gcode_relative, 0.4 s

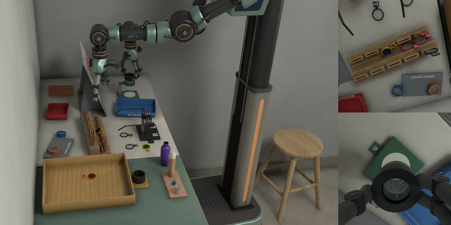R 434 -256 120, 0 0 -100, -63 77 0, 46, tips 0 -32 145, 12 32 147, -12 31 146. L 636 103 236, 0 0 -100, 43 90 0, 126, tips 0 75 145, 12 -74 147, -12 -74 147. Base. Camera 887 1695 1065, -28 -82 -50, -95 29 6

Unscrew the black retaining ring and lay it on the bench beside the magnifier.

T1 G91 G1 X0.5 Y0.5 Z0.7 A0.2 B0.2 C30.1 S31.1
T1 M100 (middle) 0.0 1.0 0.5
